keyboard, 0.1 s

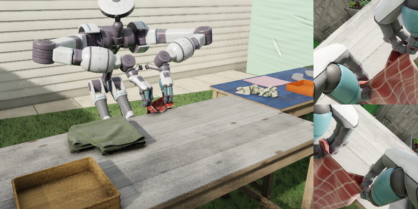R -76 522 1505, 1 100 -3, 69 -3 -72, 0, tips 23 59 152, 30 75 154, 6 59 152. L 46 522 1575, 2 100 -2, -31 3 95, 0, tips 23 -50 151, 29 -70 154, 6 -70 153. Base. Camera 1383, -1 33 94, 100 2 0

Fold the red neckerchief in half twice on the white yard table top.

R> d5 f1 s9 L> d5 f1 s9
